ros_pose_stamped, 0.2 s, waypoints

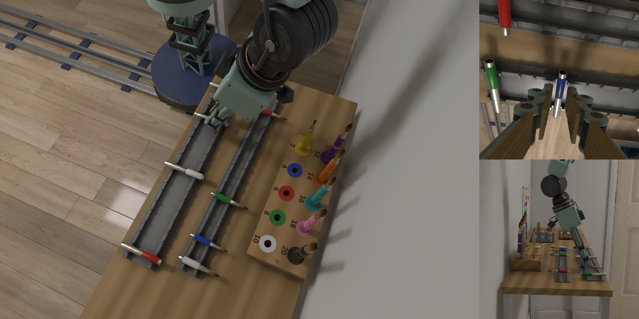R 566 404 841, -1 -43 -90, 100 -2 0, 21. Camera 882 595 1427, -36 -15 -92, -37 93 -1
pose: {position: {x: 0.5662, y: 0.4037, z: 0.8413}, orientation: {x: 0.696, y: 0.684, z: -0.155, w: 0.154}}
gripper: {position: 0.0213}

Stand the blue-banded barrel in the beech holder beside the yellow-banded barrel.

pose: {position: {x: 0.5662, y: 0.4038, z: 0.8406}, orientation: {x: 0.696, y: 0.684, z: -0.153, w: 0.153}}
